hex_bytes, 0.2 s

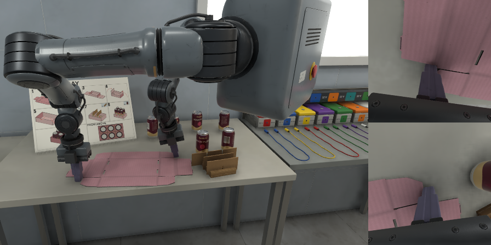R -27 494 918, 19 96 22, 98 -21 6, 0. L -356 498 747, 1 100 0, 100 -1 6, 0. Base. Camera 511, 1 36 93, 100 -2 0

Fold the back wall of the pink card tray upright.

8B1771801824818789FFF80A7C27FF80A7FC77DFF3800800800
